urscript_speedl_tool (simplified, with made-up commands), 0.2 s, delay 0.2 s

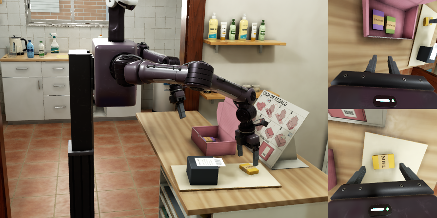R 385 638 1446, 14 99 6, 41 0 -91, 97. L 116 565 1787, 26 89 -37, 17 -42 -89, 31. Base. Camera 1583, 1 29 96, 100 -4 0

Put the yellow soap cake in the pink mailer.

right: speedl(in_tool([-0.002, -0.002, 0.078, 0.00, 0.00, 0.00]), a=5)
right: rq_move(29)
left: speedl(in_tool([-0.002, 0.000, -0.002, 0.00, 0.00, 0.00]), a=5)
left: rq_move(183)
set_base([0.000, 0.000, 0.00])
